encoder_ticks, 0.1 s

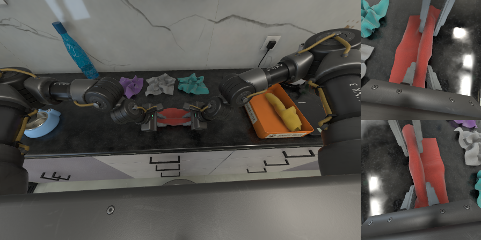R joints 96 27 -114 131 -39 -33 84, 444 -46 32, 33 50 -80, 93 -1 38, 26. L joints 85 32 -97 131 -54 -31 81, 446 62 32, 32 -50 -81, -93 1 -37, 27. Torso joints 687. Base. Head -3 56. Camera 121 -4 520, 56 -3 -83, -5 -100 0
3144,2352,747,3538,1605,1670,3002,26,3011,2415,948,3541,1428,1690,2970,27,687,0,0,2048,2013,2686

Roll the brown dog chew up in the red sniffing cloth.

3157,2360,760,3485,1600,1820,3020,22,3022,2419,963,3486,1426,1821,2984,23,687,0,0,2048,2013,2686
